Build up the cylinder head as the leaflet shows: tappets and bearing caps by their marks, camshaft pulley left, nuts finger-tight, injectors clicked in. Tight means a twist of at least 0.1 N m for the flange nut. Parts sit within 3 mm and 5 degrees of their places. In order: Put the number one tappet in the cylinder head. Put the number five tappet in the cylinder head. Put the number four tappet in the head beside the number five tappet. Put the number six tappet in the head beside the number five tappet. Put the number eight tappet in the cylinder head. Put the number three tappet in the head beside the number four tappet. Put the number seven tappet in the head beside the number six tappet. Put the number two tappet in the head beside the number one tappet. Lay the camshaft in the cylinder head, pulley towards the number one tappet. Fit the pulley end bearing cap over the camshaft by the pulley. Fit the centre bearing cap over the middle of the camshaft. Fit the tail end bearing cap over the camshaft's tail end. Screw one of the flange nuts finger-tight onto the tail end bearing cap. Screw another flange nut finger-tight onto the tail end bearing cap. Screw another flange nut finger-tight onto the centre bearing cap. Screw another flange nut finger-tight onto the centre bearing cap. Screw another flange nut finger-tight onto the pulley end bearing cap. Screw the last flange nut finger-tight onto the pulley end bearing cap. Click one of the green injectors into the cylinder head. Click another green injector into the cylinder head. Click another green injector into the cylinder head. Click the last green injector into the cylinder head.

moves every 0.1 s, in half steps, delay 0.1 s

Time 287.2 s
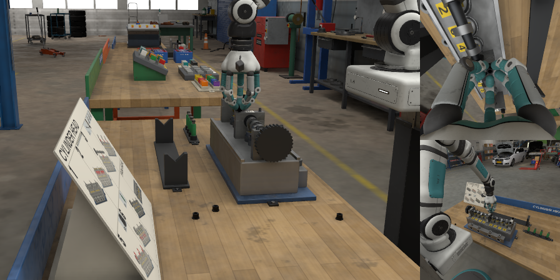C515 R524567594500600500448500586020t500482646i517495647m510514646r490515646l483494646e600436603

R503500501500394500500
R501500502500394500500
R501498504499396498500
R501498504500396500500t500499500
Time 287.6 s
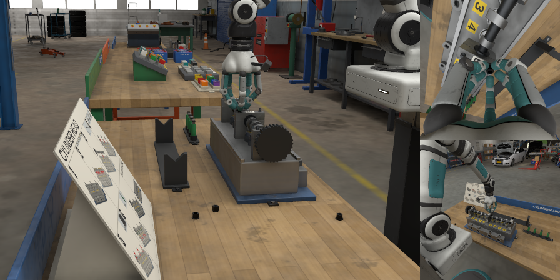C515 R524568594500600500401500514020t500482646i517494646m510515646r490515646l483494646e600436603

R503498501500394500500
R503498501500394500500
R501498502500396500500
R501498502500396500500
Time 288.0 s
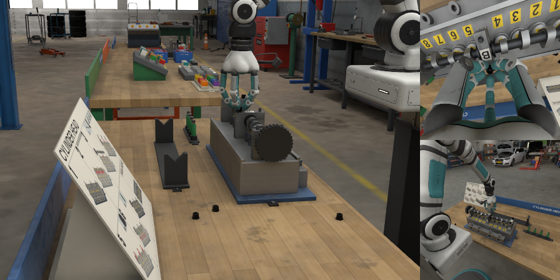C515 R524567594500600500414500449021t500481646i517494646m510515646r490515646l483494646e600436603

R503498501500394500500
R503498501500394500500
R503498501500394500500
R501500502500396500500
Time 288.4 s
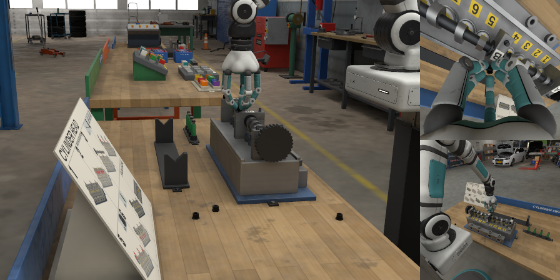C515 R524567594500600500475500403021t500481646i517494646m510515646r490515646l483494646e599436603

R501500502500396500500
R503498501500394500500
R503498501500394500500
R503498503500396500500
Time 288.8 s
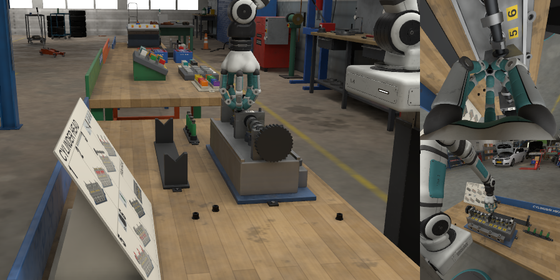C515 R524567594500600500559500419021t500481646i517494646m510515646r490515646l483494646e599437603

R501498504498396501500
R501498502498394501500
R503498501501414502500
R503498501501456502500
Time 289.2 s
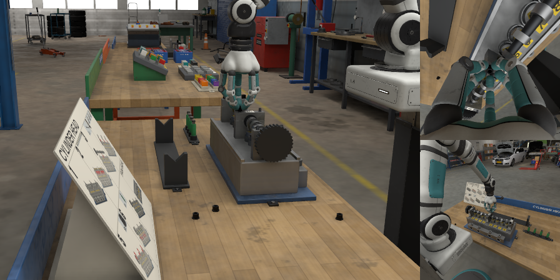C515 R524567594500600500598500482021t500481646i517494646m510515646r490515646l483494646e599437603

R503498501500488500500
hold
hold
R501502502500498500500t500503500i498501500m499498500r501498500l503501500
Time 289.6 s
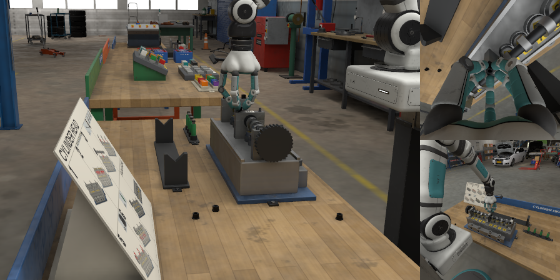C515 R524567594500600500600500494021t500481646i517494646m510515646r489515646l483494646e599436603

R501504502500496500500t500504500i496501500m498496500r502496500l504502500
R501504502t500505500l505502500
R503502501498506501500t500505500i495501500m497496500r503496500l505502500
R503500503498524501500t500505500i495502500m497496500r503496500l505501500
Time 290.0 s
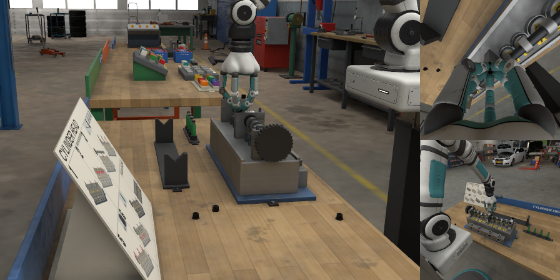C515 R524568594500600500600500495014t500485646i515495647m509512646r491512646l486496647e599437603

R503498503500542500500t500499500i500501500m500501500l501500500
R503500501500570500500t500503498i496502498m498497498r502497498l505501497
R503500501500596500500t500508496i490504494m494491494r506492494l512504493
R501500504500606500500t500513493i483505489m490486490r509487490l518505489
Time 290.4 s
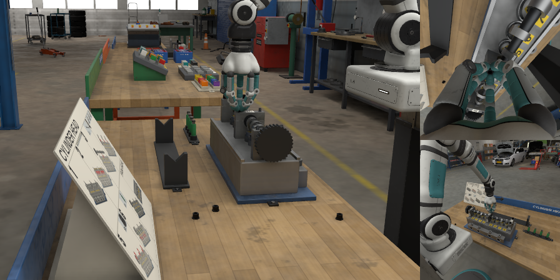C515 R524568594500600500590500456011t500486647i514496647m508511647r493510647l488496647e599437603

R503498503500608500500t500514492i481506488m489485489r510486489l519505488
R503498503500608500500t500514492
R503498503500608500500i482505489l519503488
R503498501500608500500r509486490
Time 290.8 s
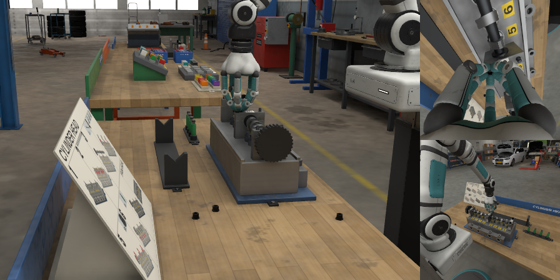C515 R524569594500600500531500405008t500487647i512497646m507510646r494510646l488498647e599437603

R503498501499610498500
R503498503497610499500
R503498503500608500500
R503498501500608500500
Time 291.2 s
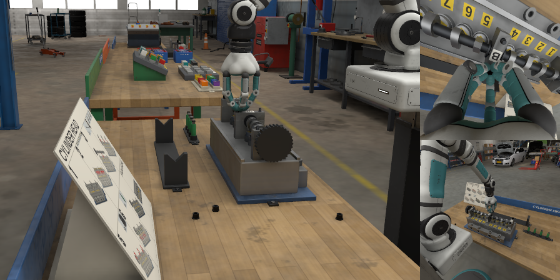C515 R524569594500600500461500408008t500487647i512497646m507510646r494510646l489498647e599437603

R503498501500608500500i482503489m491486490r508485489l520502488
R503498501500608500500
R503498501500608500500
R503498501498610501500
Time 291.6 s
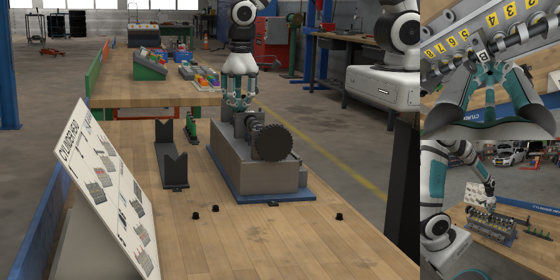C515 R524569594500600500404500473008t500487647i512497646m507510646r493509646l489497647e599437603

R503498501498610501500
R503498501500608500500
R503498501500608500500
R503498501500608500500
